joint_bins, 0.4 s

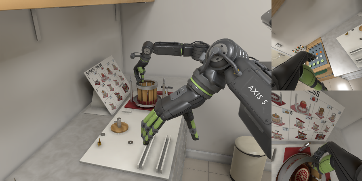R joints 104 61 -105 56 80 -74 44, 547 -574 160, -15 16 -98, 65 -73 -21, 10, tips 15 31 125, 23 56 126, 6 56 125, -11 43 56, -22 42 51. L joints 112 65 -73 124 87 -96 58, 405 246 318, 0 -1 -100, -100 -1 0, 96, tips 15 12 123, 21 -106 124, 4 -106 125, -13 -107 122, -28 -104 102. Torso joints 425. Base. Camera 436 693 626, 10 -92 -39, -99 -10 -4

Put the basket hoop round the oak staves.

128 129 119 131 132 136 131 0 128 128 128 128 128 128 128 128 128 128 128 128 128 128 128 128 128 128 128 128 128 128 255 128 128 128 128 128 128 128 128 128 128 128 128 128 128 128 128 128 128 128
